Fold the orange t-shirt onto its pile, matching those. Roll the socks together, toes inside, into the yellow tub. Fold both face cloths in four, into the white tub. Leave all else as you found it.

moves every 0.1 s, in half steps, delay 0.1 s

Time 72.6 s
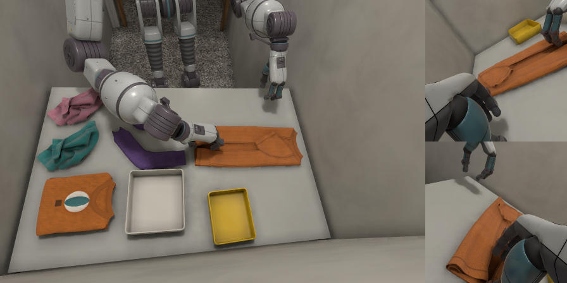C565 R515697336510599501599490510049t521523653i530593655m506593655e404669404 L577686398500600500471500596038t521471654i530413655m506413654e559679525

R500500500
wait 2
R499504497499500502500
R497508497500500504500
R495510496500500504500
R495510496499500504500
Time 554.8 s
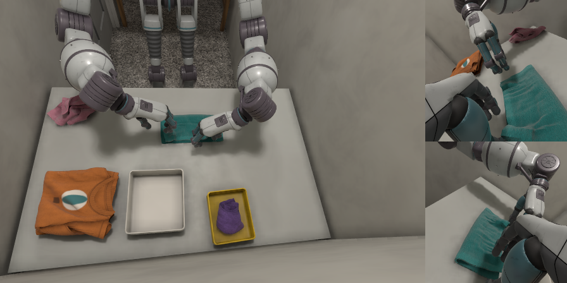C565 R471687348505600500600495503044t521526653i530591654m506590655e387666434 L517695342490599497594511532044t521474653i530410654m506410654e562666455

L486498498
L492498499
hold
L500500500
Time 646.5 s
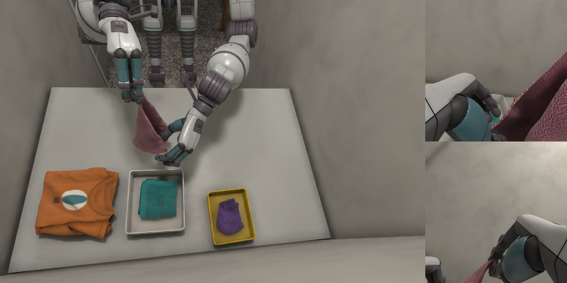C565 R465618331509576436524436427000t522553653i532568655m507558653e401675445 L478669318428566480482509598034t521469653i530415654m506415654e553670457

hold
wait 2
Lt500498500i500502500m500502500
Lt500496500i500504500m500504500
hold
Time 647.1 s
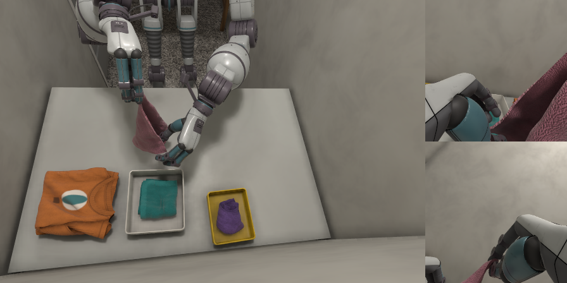C565 R465618331509576436524436427000t522553653i532568655m507558653e401675445 L479669318428566480482509598034t521469653i530415654m506415654e553670457

Lt500497500i500504500m500504500
Lt500497500i500504500m500504500
Li500504500m500504500
Lt500497500i500504500m500504500
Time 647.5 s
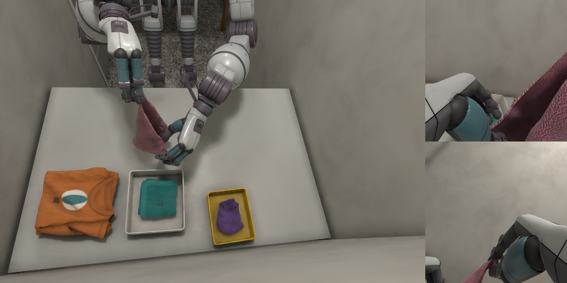C565 R465618331508576436524436427000t522553653i532568655m507558653e401675445 L479669318428566480482509598025t521465653i530420654m506420654e553670457

Lt500497500i500504500m500504500
Lt500497500i500504500m500504500
Lt500497500i500504500m500504500
Lt500497500i500504500m500504500
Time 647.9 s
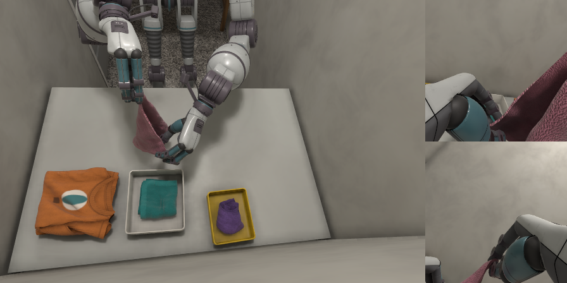C565 R465618331508576436524436427000t522553653i532568655m507558653e401675445 L479669318428566480482509598016t522462653i530425654m506425654e553670457

Lt500496500i500504500m500504500
Lt500496500i500504500m500504500
Lt500496500i500504500m500504500
Lt500496500i500505500m500504500
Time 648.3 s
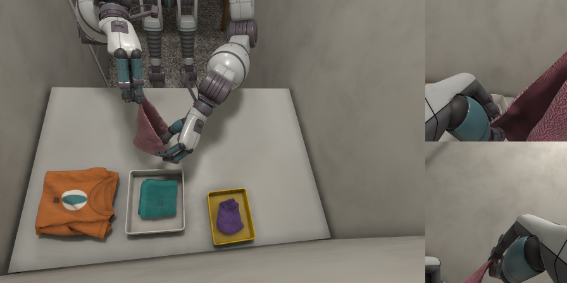C565 R465618331509576436524436427000t522553653i532568655m507558653e401675445 L479669318428566480482509598007t522457653i529430654m506430654e553670457

Lt499496500i500505500m500504500
Lt499496500i500505500m500504500
Lt500494500i500506499m500505500
Lt500497500m500502500
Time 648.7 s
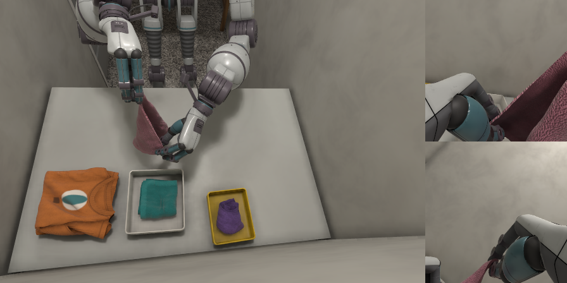C565 R465618331508576436524436427000t522553653i532568655m507558653e401675445 L479669318428566480482509598000t521455654i530434656m506435655e553670457

Lt501487496i500510497m500504498
Lt502476492i499517494m501508496
Lt503468487i498522490m501511494
Lm501510495
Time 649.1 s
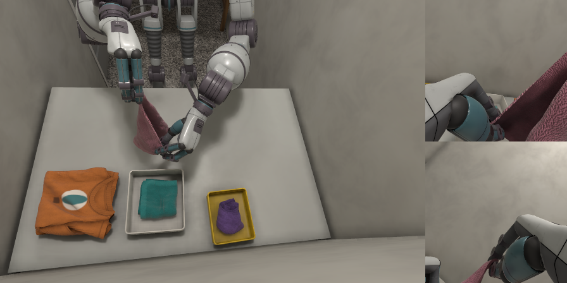C565 R465618331508576436524436427000t522553653i532568655m507558653e401675445 L479669318428566480482509598000t521455654i530435656m506437655e553670457

hold
Li495518492
hold
hold
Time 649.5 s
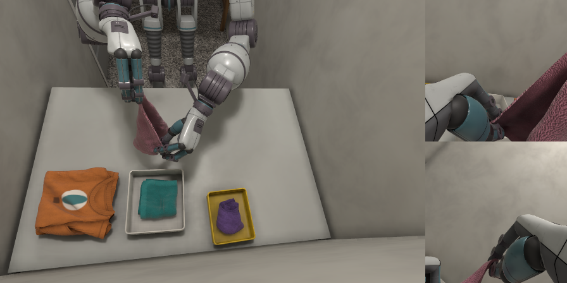C565 R465618331508576436524436427000t522553653i532568655m507558653e401675445 L479669318428566480482509598000t520453654i532438655m506437654e553670457

L500500502i503520491
hold
hold
L498500500
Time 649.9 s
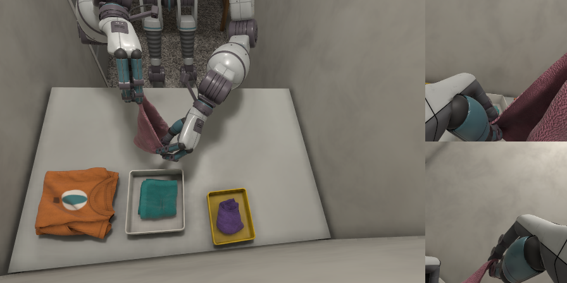C565 R465618331508576436524436427000t522553653i532568655m507558653e401675445 L479668318428566480482509598000t517453654i526437655m506436655e553670457

hold
hold
hold
hold
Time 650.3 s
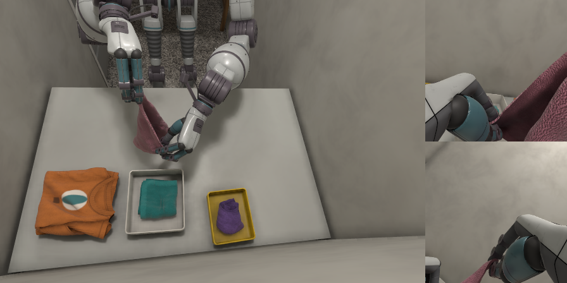C565 R465618331508576436524436427000t522553653i532568655m507558653e401675445 L478668318428566480482509598000t517453654i527437655m506436655e552670457

hold
hold
hold
hold
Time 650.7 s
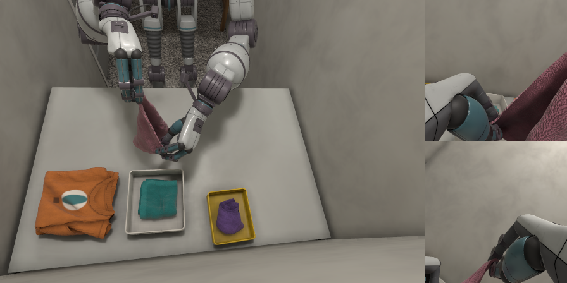C565 R465618331508576436524436427000t522553653i532568655m507558653e401675445 L478668318428566480482509598000t517453654i527437655m506436655e552670457

hold
L508498503500500498500
R500500500502502498500 L516494504499500496500
L521490507499498496500
L521490507499498496500
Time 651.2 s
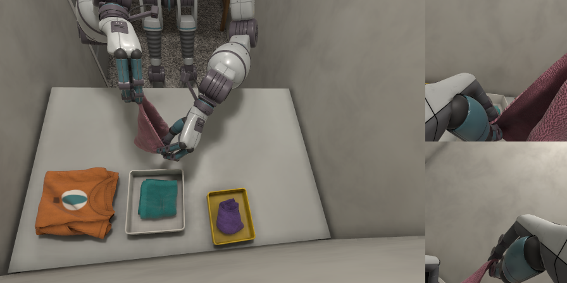C565 R465618331508576436523436427000t522553653i532568655m507558653e401675445 L479668319428567480482509598000t517453654i527437655m506436655e554670457

L523490508499498494500
R498498500502500498500 L527488508499498492500
L531484509499496492500
R500498500502502498500 L533482511497496491500
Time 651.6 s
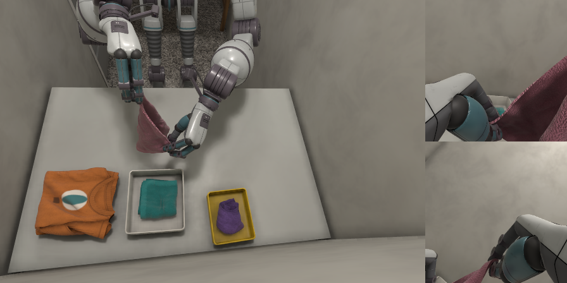C565 R465618331509577437522437426000t522553653i532568655m507558653e402675444 L485666320432570478480512597000t517453654i527437655m506436655e557670459

R500500500502502498500 L535478511497496491500
R500500500502502498500 L538476514497496491500
R500500498504502499500e494494489 L540472514498494488500
R500502498505502497500e484490483 L540472516496494483500
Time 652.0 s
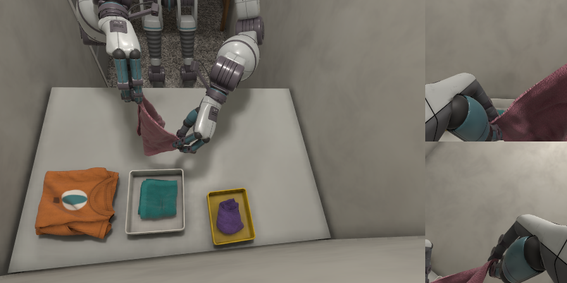C565 R465618331509578438521438425000t522553653i532568655m507558653e403675444 L492661322437573475478515596000t517453654i527437655m506436656e561669461

R498502498505502495500e478490483 L540464516495494479500
R498506498507502495500e482492487 L542464518495494477500
R501506496507502495500 L539458520493492477500
R501506496507504495500 L539456520493492477500
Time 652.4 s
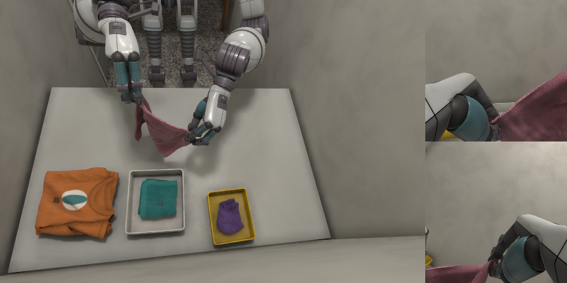C565 R465619331510580441518440422000t522553653i532568655m507558653e399673441 L501655326449580469476521595000t517453654i527437655m506435656e566668462

R501514496507504495500 L535460520495492477500
R501512496505502495500 L534460517496494475500
R501514496507502495500 L526462516494494475500
R499518496509502497500 L522466515494494475500
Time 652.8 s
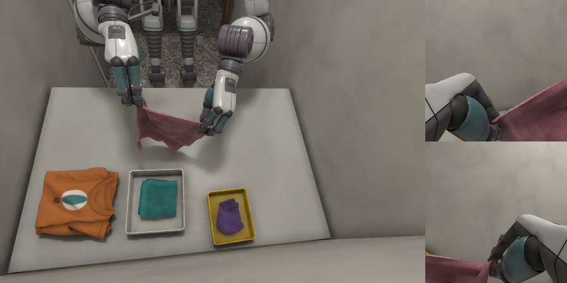C565 R465620330512582445514443419000t522553653i532568655m507558653e401673441 L510647329464586463475529592000t517453654i527437655m506435656e571666461

R499522496509504497500 L518468515493494477500
R499528494509504497500 L516472513493496477500
R501532496509502497500 L512476512493498479500
R499532496507502497500 L511478510495498481500
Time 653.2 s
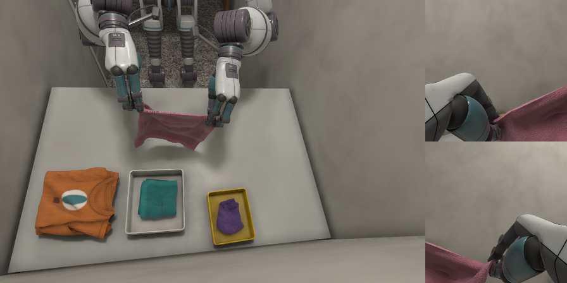C565 R465625329513585449511448415000t522553653i532568655m507558653e403674441 L514641332481589458477538590000t517453654i527437655m506435656e574663460

R496532497506502499500 L509478509494496483500
R496530497506502499500 L507482507496496485500
R498526498 L507486507496498485500
R498524498504502499500 L505486505496500487500
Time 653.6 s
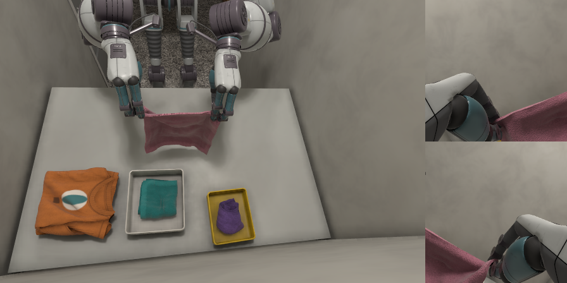C565 R465632329514587453510452413000t522553653i532568655m507558653e403675444 L517636334493588454480544588000t517453654i527437655m506435656e576662459

R500516498e493500505 L503492505
Re492498499
hold
hold
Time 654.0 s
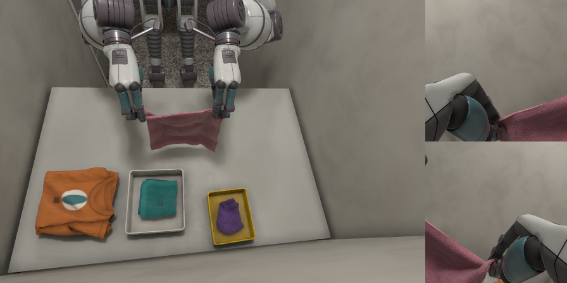C565 R465635328514588455509453412000t522553653i532568655m507558653e403675445 L517634335498588452482547587000t517453654i527437655m506435656e576661459

hold
hold
hold
hold
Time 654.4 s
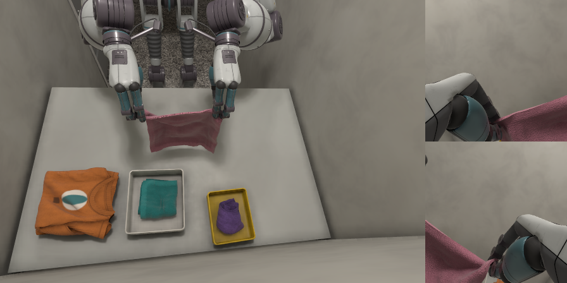C565 R465635328514588455509453412000t522553653i532568655m507558653e403675445 L517634335498588452482547587000t517453654i527437655m506435656e576661459

hold
hold
hold
hold
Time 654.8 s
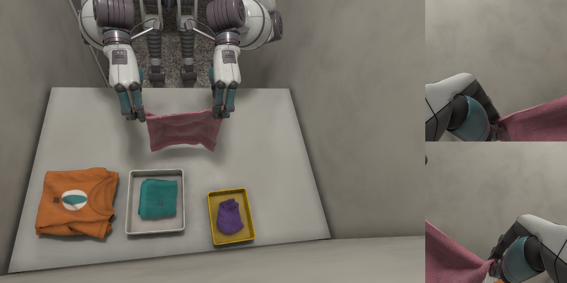C565 R465635328514588455509454412000t522553653i532568655m507558653e403675445 L517634335498588452482547587000t517453654i527437655m506435656e576661459

hold
hold
hold
hold
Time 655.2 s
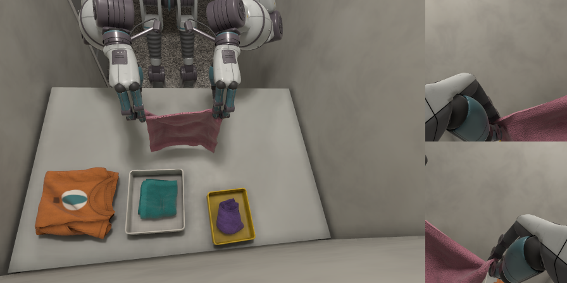C565 R465635328514588455509454412000t522553653i532568655m507558653e403675445 L517634335498588452482547587000t517453654i527437655m506435656e576661459

hold
hold
hold
hold
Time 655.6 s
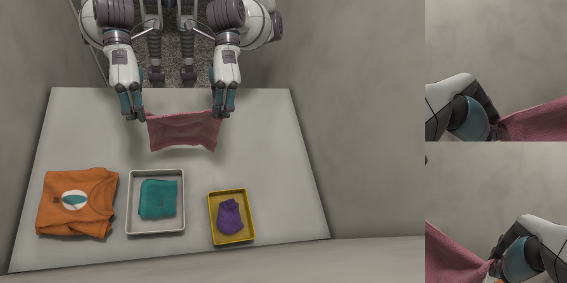C565 R465635328514588455509454412000t522553653i532568655m507558653e403675445 L517634335498588452482547587000t517453654i527437655m506435656e576661459

hold
hold
hold
hold
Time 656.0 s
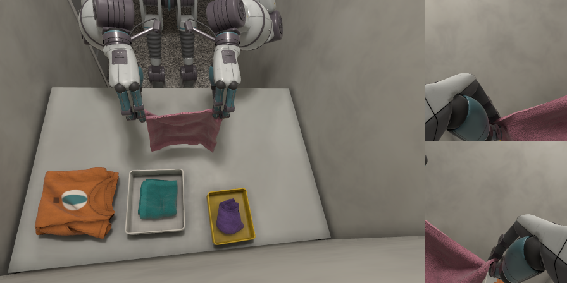C565 R465635328514588455509454412000t522553653i532568655m507558653e403675445 L517634335498588452482547587000t517453654i527437655m506435656e576661459

hold
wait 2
Le488510502
Le463524506
Le442536511
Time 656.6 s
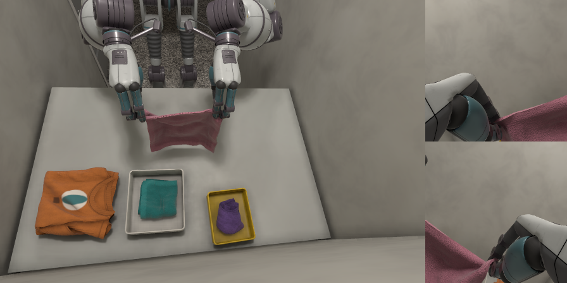C565 R465635328514588455509454412000t522553653i532568655m507558653e403675445 L517634335498588452482547587000t517453654i527437655m506435656e576662459

L500500500e431538514
Le427536513
Le427532511
L502502500
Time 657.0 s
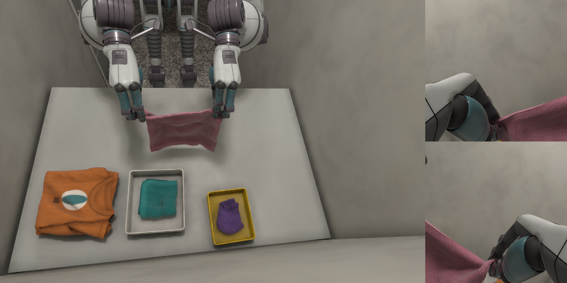C565 R465635328514588455509454412000t522553653i532568655m507558653e403675445 L517634335497588452482547587000t517453654i527437655m506435656e563669461

Le477510503
hold
hold
L500498500
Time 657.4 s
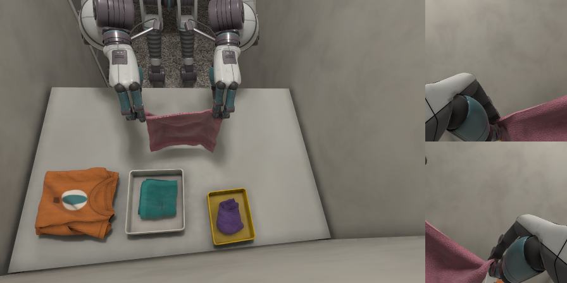C565 R465635328514588455509454412000t522553653i532568655m507558653e403676445 L518635335498588452482547587000t517453654i527437655m506435656e556672462

hold
hold
hold
R498500498 L502500498
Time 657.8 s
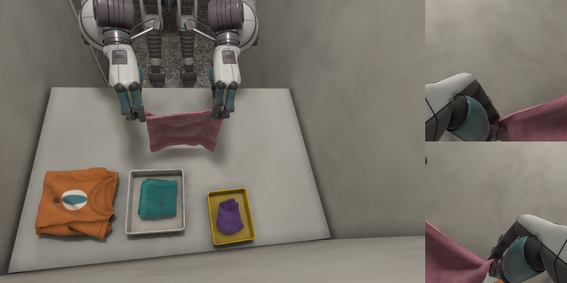C565 R465635328514588455509454412000t522553653i532568655m507558653e403676445 L518635335498588452482547587000t517453654i527437655m506435656e556672462

R498500486 L504500488
R500500472 L506500477500500498500
R501498464 L507500469
R501500464e486484474 L507502469
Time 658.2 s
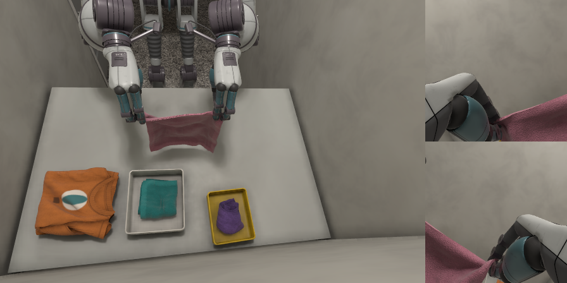C565 R465635327514588455509454412000t522553653i532568655m507558653e403675443 L518635333498588452482547587000t517453654i527437655m506435656e556671461

R499502465i497481492e480484475 L506504471
R499500469 L506504475500500498500
R499504478 L505506483
R500506486 L506510489
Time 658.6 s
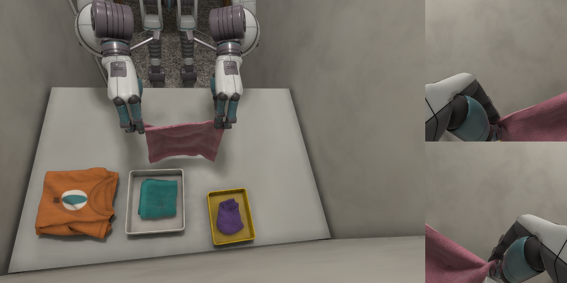C565 R466635320514588455509454412000t521553653i530568655m507558653e402672438 L519635327499588453483547587000t517453654i527437655m506435656e555670457

R498520498i499480492 L504524501
R497536510 L502538510
R493548519 L499548520
R492552525500500500500 L498550526500500500500
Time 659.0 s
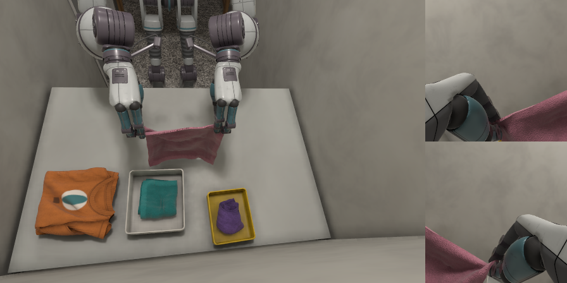C565 R466638318514588455509454412000t521553653i530568655m506558653e401673440 L519639326499588453483546587000t517453654i527437655m506435656e555671459

R492552529502500500500 L497552530502500500500e509516546
R491550531504500501500 L499550532504500501500
R493548533506500503500 L499548534506500501500
R493550535506500503500 L499548536506500501500
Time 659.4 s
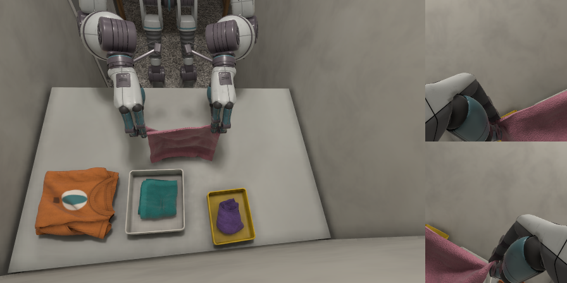C565 R465649323515589456509455411000t521553653i529568655m506558653e399677449 L518649331499589454483546587000t517453654i527437655m506435656e556674468

R490548537506500503500 L496548538506502501500
R490546539506500501500 L496544540506502501500
R490540541506500501500 L496540542506500501500
R490538541506500501500 L497540544506500501500
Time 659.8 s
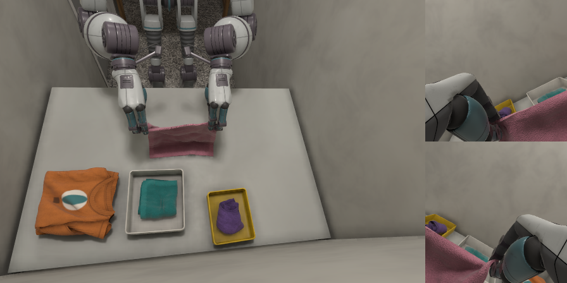C565 R465659330514590460510458410000t521553653i529568655m506558653e397679458 L517659338498590457483542589000t517453654i527437655m506435656e556677477

R490536541506500503500 L498536542506500501500
R490532541 L498532540
R490528539504500503500 L496528538504500501500
R490524537504500501500 L496524538504502501500e513502534
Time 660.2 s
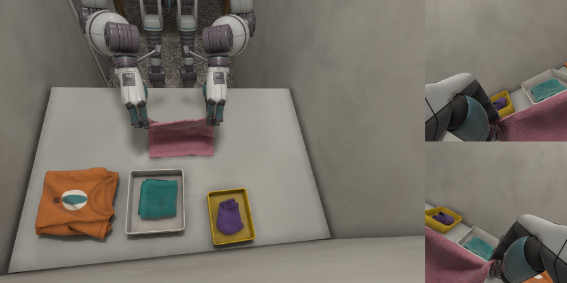C565 R463667340514592463510462408000t521553653i529568655m506558653e394681467 L516667348498592461483538591000t517453654i527437655m506435656e556680486

R491518531504500501500 L497520536504502501500e514500530
R494520529504500501500 L497518532504500501500e510502528
R494516527504500503500 L498516528504500501500e504502525
R492514527 L498512526
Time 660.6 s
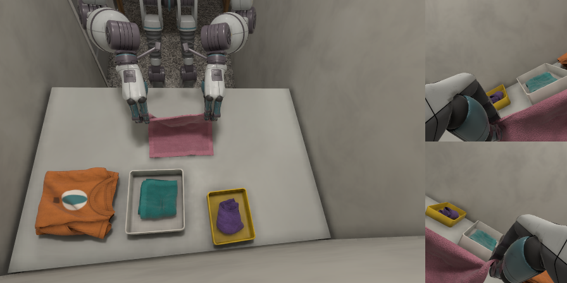C565 R462671347514593465510464407000t521553653i529568655m506558653e392682474 L515672355497593463483536592000t517453654i527437655m506435656e557680493

R492510523502500502500e485498518 L498510524502500500500
R493512521504500501500 L498512524504500501500
R494506513 L500506514
hold
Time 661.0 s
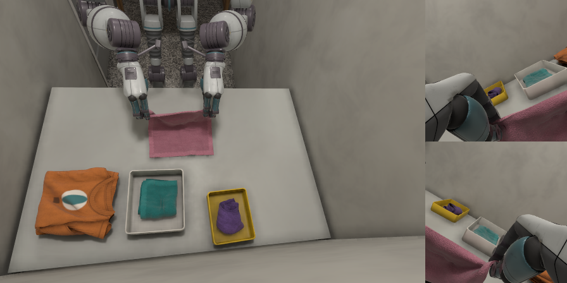C565 R461674352513594467511466407000t521553653i529568655m506558653e390682478 L514674360497594465483534592000t517453654i527437655m506435656e556681497

hold
hold
R495502505 L501502508
R494502515502500502500 L499502518504502501500
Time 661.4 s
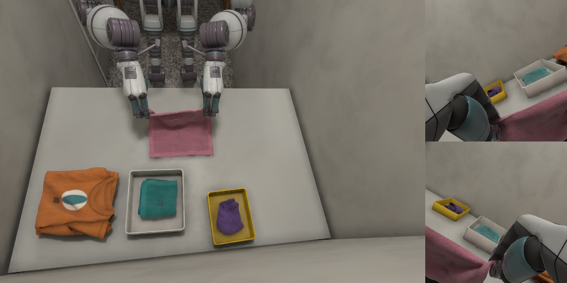C565 R461674353514594468511466406000t521553653i529568655m506558653e389682479 L514675360497594465483534593000t517453654i527437655m506435656e557681498

R494504527506500503500 L497504530506502501500
R493504535508500501500 L497506534508500501500
R492508537508500501500 L496510538508500501500
R492506537508500501500 L496506538508502501500
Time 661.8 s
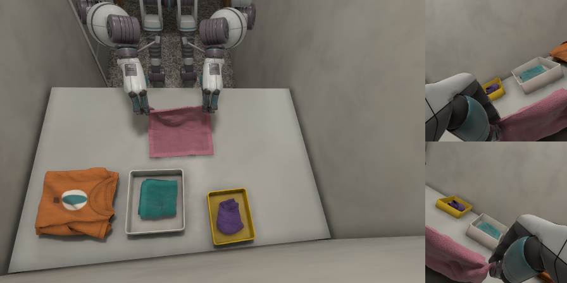C565 R460675358513595471511469405000t521553653i529568655m506558653e388682482 L513676366496595468483531594000t517453654i527437655m506435656e557681501

R493506531508500503500 L497506534508502501500
R494506523506500503500 L498504524
R496502512 L498502512
hold
